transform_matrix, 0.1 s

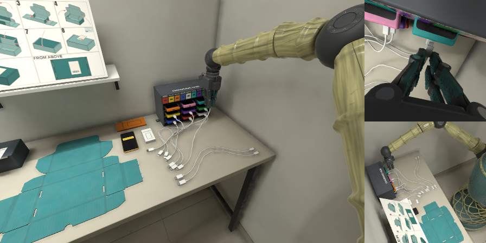R 917 -118 127, 0 0 -100, 44 -90 0, 11. Base. Camera 139 3 531, 83 3 -56, 3 -100 0
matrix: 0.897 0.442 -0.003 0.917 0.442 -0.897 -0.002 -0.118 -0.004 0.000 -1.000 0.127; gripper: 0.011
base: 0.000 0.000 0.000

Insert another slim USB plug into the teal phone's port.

matrix: 0.897 0.442 -0.003 0.921 0.442 -0.897 -0.002 -0.116 -0.004 0.000 -1.000 0.126; gripper: 0.000
